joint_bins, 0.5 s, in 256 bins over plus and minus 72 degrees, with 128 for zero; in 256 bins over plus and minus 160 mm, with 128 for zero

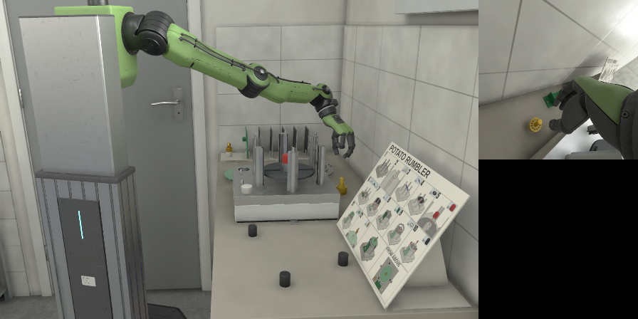R joints 38 50 27 -80 93, 360 -721 916, 0 0 -100, -63 -77 0, 29, tips 15 25 124, 24 69 126, 6 69 125, -10 40 66. Torso joints 795. Base. Camera -1170 -737 1360, 92 24 -30, 24 -97 -2

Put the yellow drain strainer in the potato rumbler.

128 128 128 128 128 76 128 128 128 128 128 128 128 128 128 128 128 128 89 128 128 128
